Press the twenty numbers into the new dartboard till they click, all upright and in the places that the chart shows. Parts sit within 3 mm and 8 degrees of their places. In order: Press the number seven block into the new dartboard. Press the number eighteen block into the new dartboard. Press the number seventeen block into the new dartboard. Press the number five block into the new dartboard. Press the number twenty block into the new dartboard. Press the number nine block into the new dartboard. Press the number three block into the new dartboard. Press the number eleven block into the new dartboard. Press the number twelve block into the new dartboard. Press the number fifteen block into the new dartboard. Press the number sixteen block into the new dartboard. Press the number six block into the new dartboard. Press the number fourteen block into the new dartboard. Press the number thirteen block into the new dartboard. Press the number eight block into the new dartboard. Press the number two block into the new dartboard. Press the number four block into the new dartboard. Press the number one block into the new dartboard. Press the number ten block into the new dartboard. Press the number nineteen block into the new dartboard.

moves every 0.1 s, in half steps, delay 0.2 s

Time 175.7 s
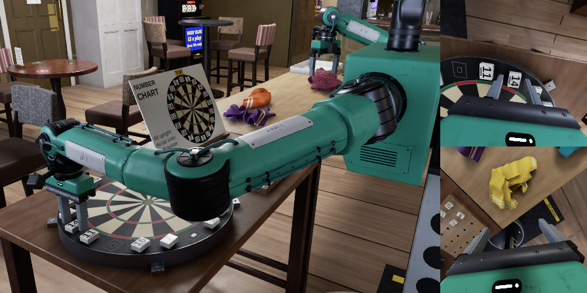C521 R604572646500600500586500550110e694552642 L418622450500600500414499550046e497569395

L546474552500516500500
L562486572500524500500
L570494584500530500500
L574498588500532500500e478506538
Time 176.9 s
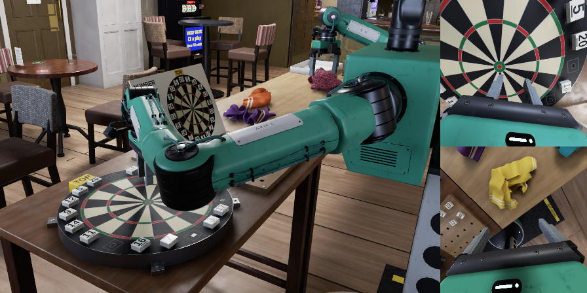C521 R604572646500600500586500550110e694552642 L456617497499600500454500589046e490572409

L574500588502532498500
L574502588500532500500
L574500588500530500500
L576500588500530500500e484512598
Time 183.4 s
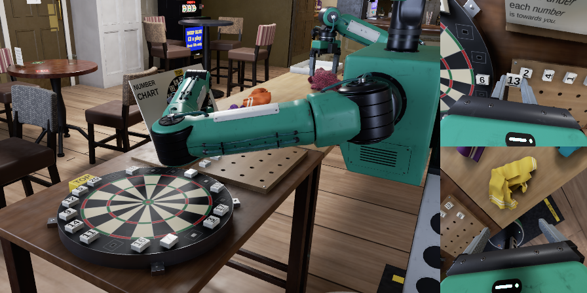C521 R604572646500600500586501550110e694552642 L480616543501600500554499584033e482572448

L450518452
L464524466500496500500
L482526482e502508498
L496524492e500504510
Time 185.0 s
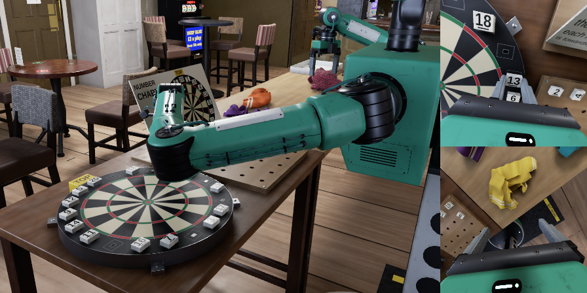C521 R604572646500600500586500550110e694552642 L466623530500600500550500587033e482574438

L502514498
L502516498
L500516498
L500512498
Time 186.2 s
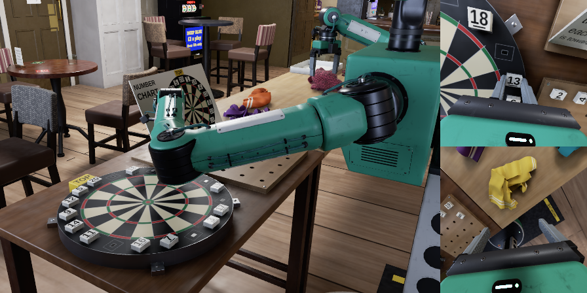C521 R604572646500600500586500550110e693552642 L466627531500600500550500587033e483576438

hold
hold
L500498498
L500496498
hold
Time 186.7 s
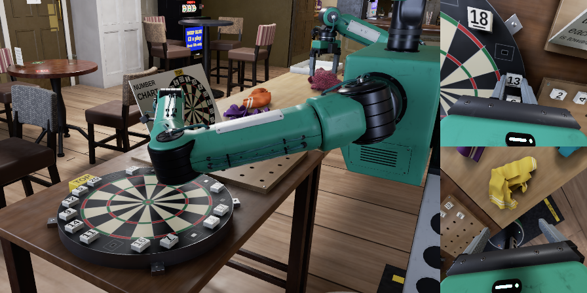C521 R604572646500600500586500550110e694552642 L466627531500600500550500587033e483576438

hold
L502500496
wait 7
L502500496500500500513
hold
hold
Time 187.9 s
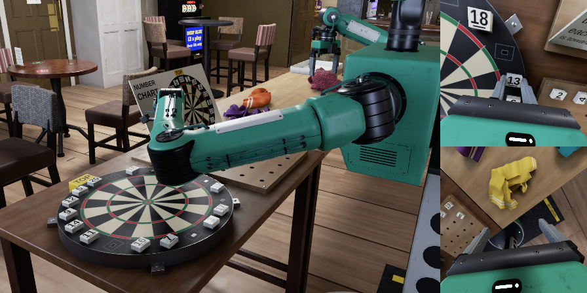C521 R604572646500600500586500550110e694552642 L466627531500600500550500587033e483576438

hold
hold
L500488498
L500464498
L512454512
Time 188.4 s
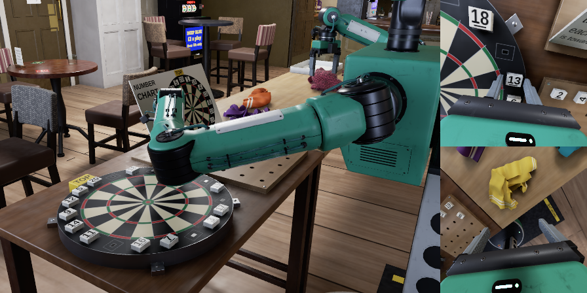C521 R604572646500600500586500550110e694552642 L466626530500600500550500587046e483575438

L534464530
L554476552500498500500
L570486566500496500500
L580494576500496500500e502504590
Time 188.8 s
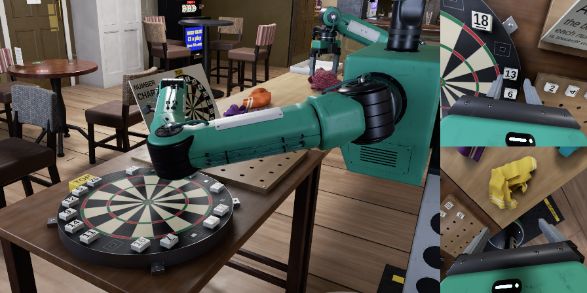C521 R604572646500600500586500550110e694552642 L472618536500600500549500587046e482573443

L582498578500496500500
L580498578500496500500
L582500576500496500500
L582502576502494500500
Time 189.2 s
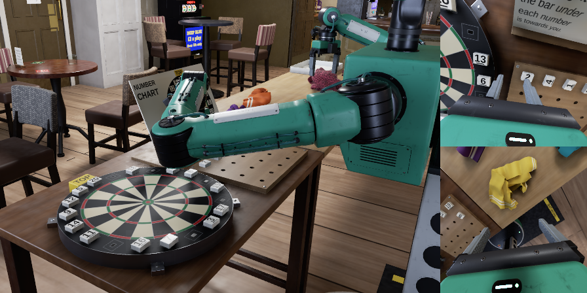C521 R604572646500600500586500550110e694552642 L488617553500600499547501588046e483574461

L582502576
L580500576502496500500e528502596
L582500576500496500500e534498598
L580500576500494500500e540502596
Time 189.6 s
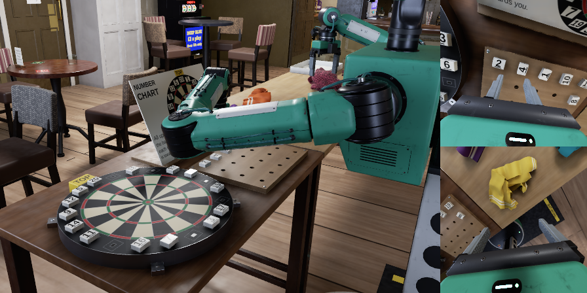C521 R604572646500600500586500550110e694552642 L503617567500600500544500590046e487575479

L582500578e546504594
L580500576502496500500e550502592
L582498576502496500500e556500592
L580502574502496500500e560500588
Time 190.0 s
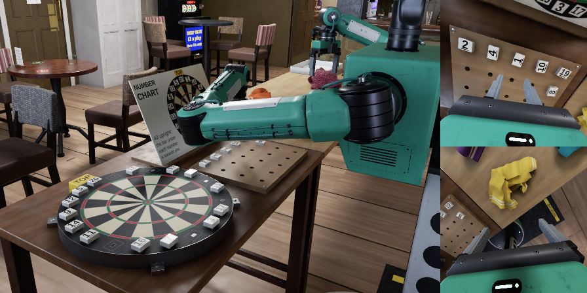C521 R604572646500600500586500550110e693552642 L521617586500600499541501591046e496575498

L578508574502496500500e564500584
L568516564502496500500e560502570
L552524548502496500500
L532528526
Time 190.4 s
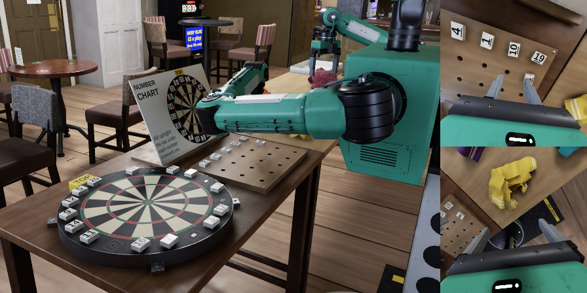C521 R604572646500600500586500550110e693552642 L535618600500600499538501592046e508574514

L514528508
L504522500
L500514496
L500506496
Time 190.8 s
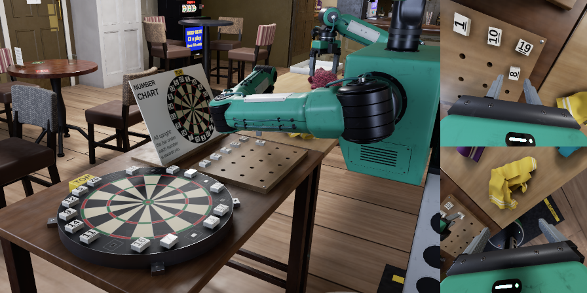C521 R604572646500600500586500550110e693552642 L541623606500600500537500593046e512576518

hold
hold
L502520498
L502538498
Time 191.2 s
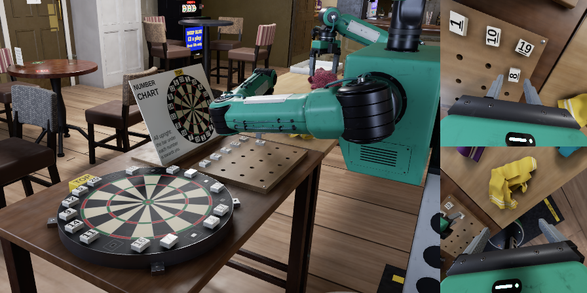C521 R604572646500600500586500550110e693552642 L541624606500600500537500593046e512577518

L502540498
L502526498
L502516496
L502510496
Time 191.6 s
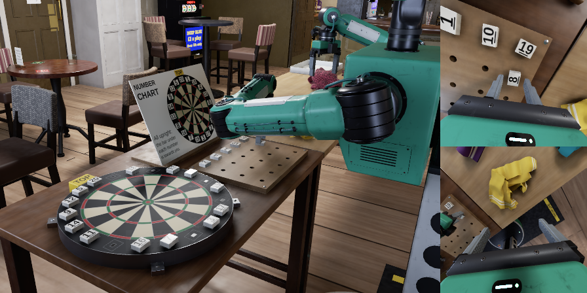C521 R604572646500600500586500550110e693552642 L541631606500600500537500593046e513581517

hold
hold
L502500496500500500460
L502500496500500500460
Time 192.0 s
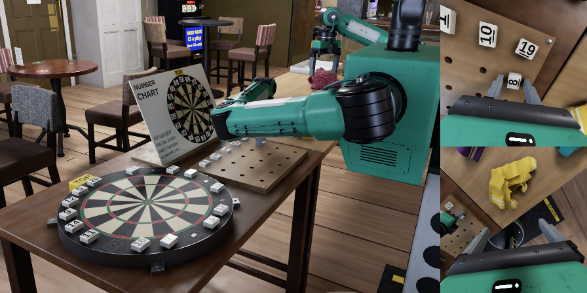C521 R604572646500600500586500550110e693552642 L541633606500600500537500593046e513581517

L500500498500500500462
L500500498
L502496496
L502474496
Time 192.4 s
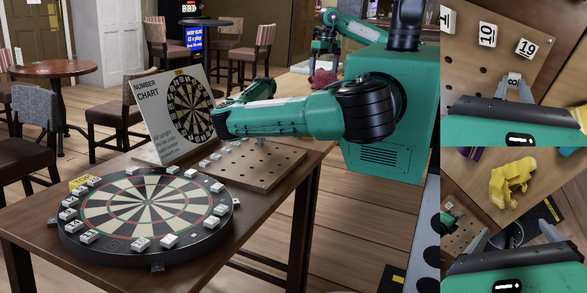C521 R604572646500600500586500550110e693552642 L541633606500600500537500593025e513581517

L498448494
R502500496 L488436476500504500500
L476438454500512500500e464472472
L462452428500520500500e446478448
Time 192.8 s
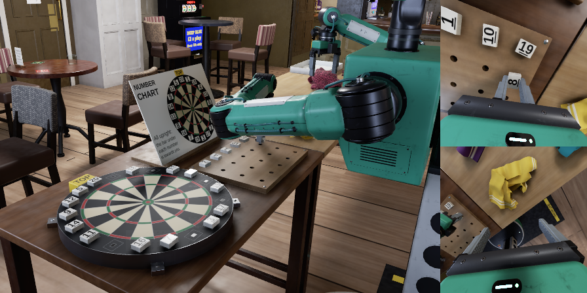C521 R604572646500600500586500550110e693552642 L540626606500600500537500593025e511578516

L452468410500524500500e440490430
L446484400498526500500e440502416
L446494398498528500500e444504410
L446500398498528500500
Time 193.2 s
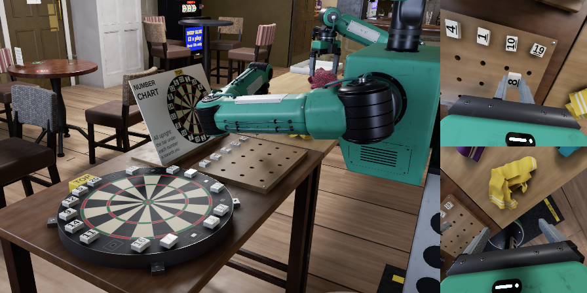C521 R604572646500600500586500550110e693552642 L532616590500600501550499587025e498574502

L446502398498528500500
L444504398498528500500
L444504396498530500500
L444502396498530500500
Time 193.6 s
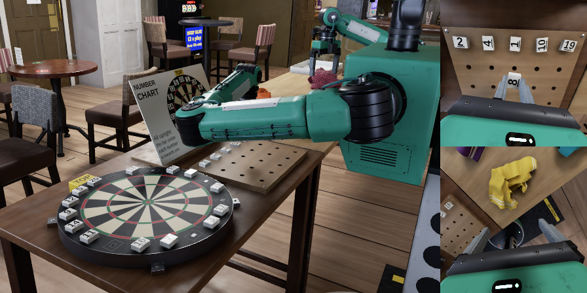C521 R604572646500600500586501550110e694552642 L521616570500600501566500575025e488575481

L446500398498528500500
L446502398498526500500e482492396
L444502398500528500500
L444502398500528500500
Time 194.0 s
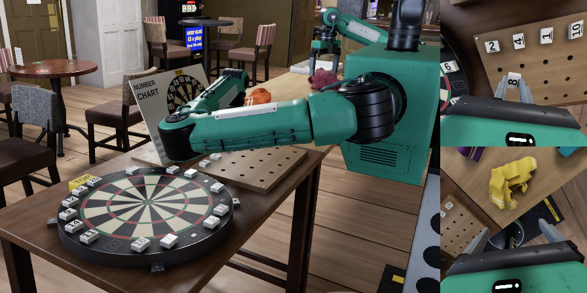C521 R604572646500600500586501550110e694552642 L509616549500600500580500560025e482574458

L446502398500528500500
L446502398498528500500
L444502398498528500500
L444500400498528500500
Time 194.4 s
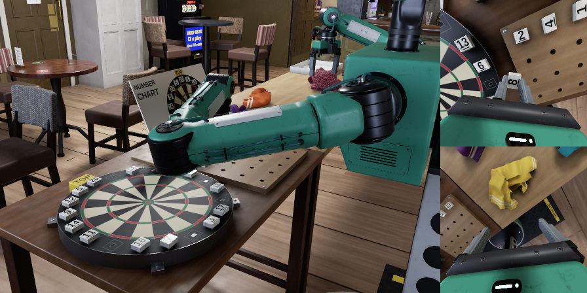C521 R604572646500600500586501550110e694552642 L498616528500600501591500542025e483572434

L444502400500528500500e522482408
L446502400500528500500
L446500398500526500500
L446500400500526500500
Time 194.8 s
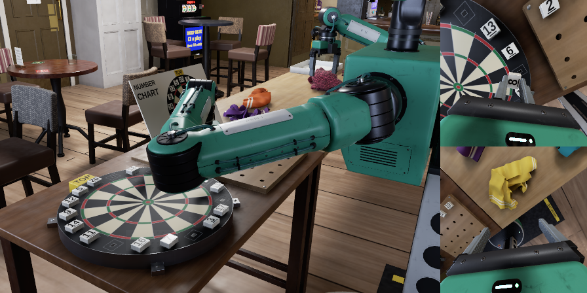C521 R604572646500600500586500550110e694553642 L486616508500600500597500523025e488568411

L444502398498528500500
L446502400498528500500
L446502400500528500500
L446502400500528500500e536480446
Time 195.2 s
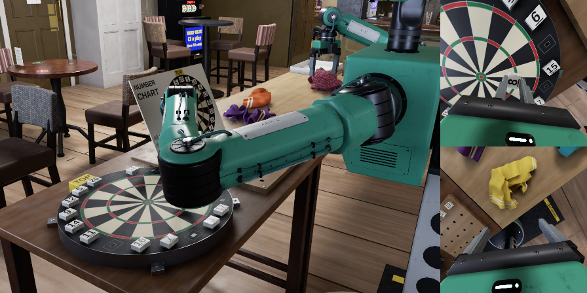C521 R604572646500600500586500550110e693553642 L474616487500600500600500503025e497565393

L446502398500528500500
L444500400500528502500
L446502400498528502500
L446502400498528500500
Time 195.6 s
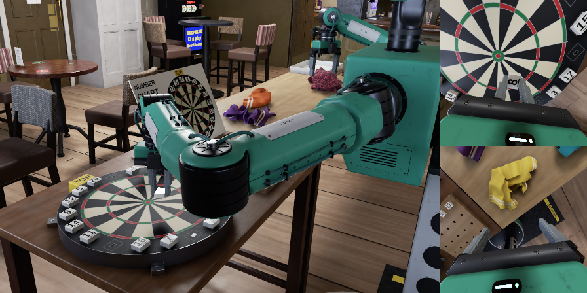C521 R604572646500600500586500550110e694552642 L463616466501600500599500483025e507561380

L446502402500528500500
L450504408500528500500
L456510418500528502500
L466518436500524502500
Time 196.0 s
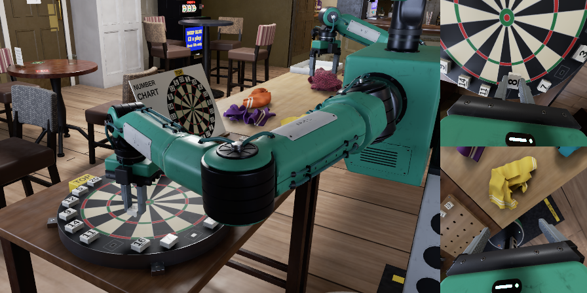C521 R604572646500600500586500550110e693552642 L451616446500600500593500464025e514558373

L476522454500516502500
L490524476498508500500
L498524492
hold
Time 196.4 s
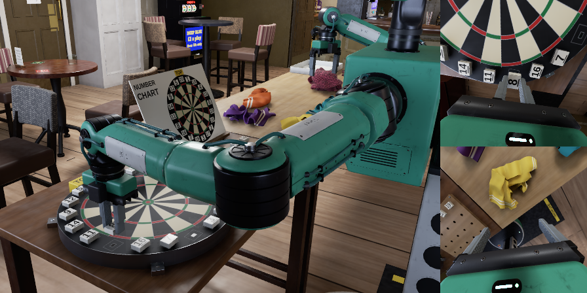C521 R604572645500600500586500550110e693552642 L445620434500600500587500451025e516558371

hold
L504500500
hold
hold
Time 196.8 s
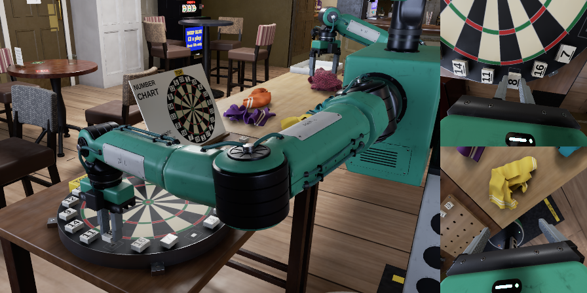C521 R604572646500600500586500550110e693552642 L444622433500600499587500450025e516558371

hold
hold
L502502500
hold
hold
L502500500
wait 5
L502504500
L502508500502502500500
L502512500
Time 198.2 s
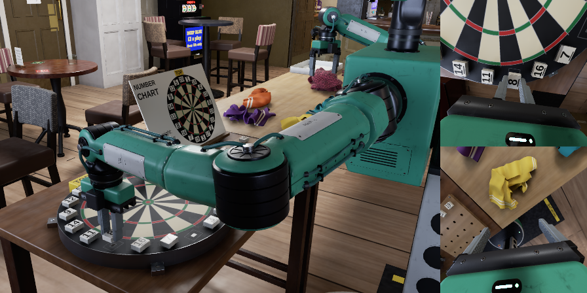C521 R604572646500600500586500550110e693552642 L445622434500600500587500450025e516558371

L502512498
L502512498
L502512498
L502514500
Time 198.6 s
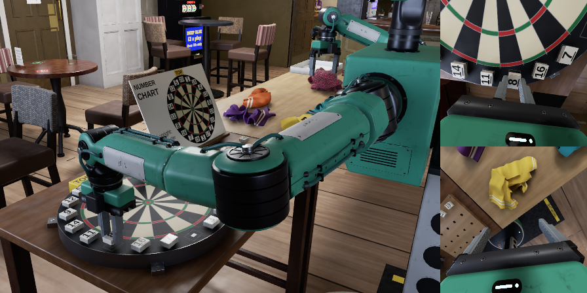C521 R604572646500600500586500550110e693552642 L445624434500600500586500449025e516559371

L502514500
L502512500
L502512500
L504516500
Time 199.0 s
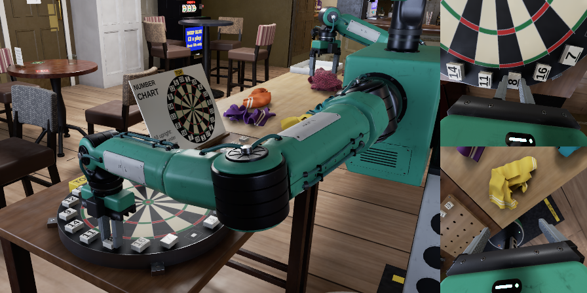C521 R604572646500600500586500550110e693552642 L444627434500600500586500449025e515559372

L504522500
L504526500
L500504498500500500500
L502502500
